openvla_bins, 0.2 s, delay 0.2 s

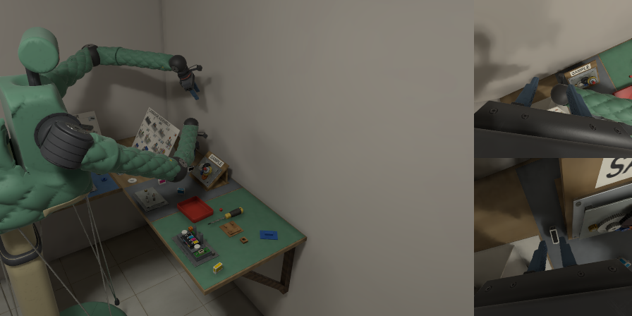R -271 -5 2193, -4 87 48, 55 43 -72, 25. L -219 -350 1996, 38 60 70, 1 75 -66, 56. Base. Camera 1177, 4 -87 -49

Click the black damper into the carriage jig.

128 129 129 128 128 128 58 128 128 128 128 128 128 129 128 128 128
